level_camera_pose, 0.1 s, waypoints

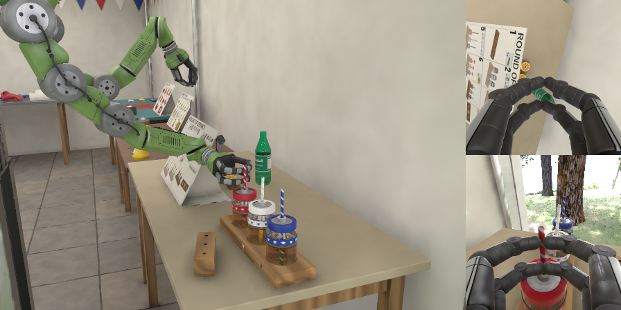R 30 363 1134, 63 16 -76, -77 0 -64, 2, tips 18 -10 131, 18 8 130, -18 6 130, -18 -6 129. L -175 128 1685, 44 85 29, 72 -52 46, 0, tips 18 7 146, 18 -6 146, -18 -9 146, -18 4 146. Base. Camera 543, 0 25 97, 100 1 0
R507591534563516424423500436002t500500500i500500500m500500500r500500500 L456532671544585529572448546000t500500500i500500500m500500500r500500500 B500500500

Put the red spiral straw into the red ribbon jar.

R507591534564516425424500435000t500504498i500494496m500496498r500503498 L456532672544585529572448547000t500498499i500503498m500503499r500497499
